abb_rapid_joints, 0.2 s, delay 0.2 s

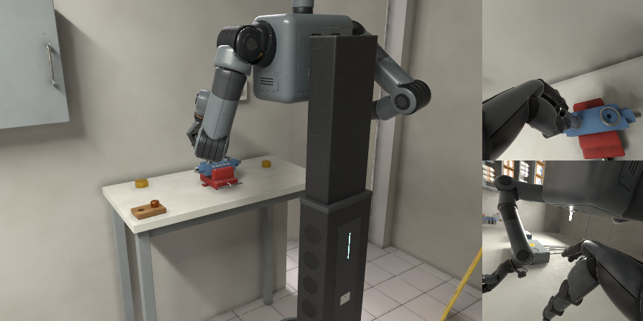R joints -58 13 -2 135 -53 71 20, 277 -130 1229, 83 54 -12, -34 66 67, 96, tips 17 -13 122, 29 106 123, 6 107 125, -18 107 121. L joints 1 20 -36 117 1 -82 56, 468 95 1003, -14 -20 -97, -97 -18 18, 11, tips 17 -33 123, 25 -63 124, 6 -59 124, -14 -43 56. Torso joints 863. Base. Camera -834 924 1420, 76 -59 -29, -62 -79 -1
T_ROB_R: MoveAbsJ [-58.2,13.2,-2.4,135.4,-53.3,71.5,20.1], vmax, fine, tool0;
T_ROB_R: g_MoveTo 96.0;
T_ROB_R: Set_thumb [16.9,-12.7,121.9];
T_ROB_R: Set_index [29.1,106.0,123.5];
T_ROB_R: Set_middle [5.6,107.0,124.6];
T_ROB_R: Set_ring [-18.0,106.8,121.1];
T_ROB_L: MoveAbsJ [1.2,20.2,-36.1,117.2,1.2,-82.2,56.3], vmax, fine, tool0;
T_ROB_L: g_MoveTo 11.3;
T_ROB_L: Set_thumb [17.1,-33.3,123.1];
T_ROB_L: Set_index [25.0,-63.2,124.5];
T_ROB_L: Set_middle [5.6,-59.2,124.1];
T_ROB_L: Set_ring [-13.6,-43.2,56.0];
Set_torso [862.8];
Set_base [0.0,0.0,0.0];

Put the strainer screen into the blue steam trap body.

T_ROB_R: Set_thumb [16.8,-12.7,121.9];
T_ROB_L: MoveAbsJ [0.4,20.8,-39.2,116.9,-5.1,-80.4,58.0], vmax, fine, tool0;
T_ROB_L: g_MoveTo 0.0;
T_ROB_L: Set_thumb [19.4,-48.2,118.2];
T_ROB_L: Set_index [24.0,-54.0,121.5];
T_ROB_L: Set_middle [5.6,-54.2,122.0];
T_ROB_L: Set_ring [-13.5,-43.2,55.9];
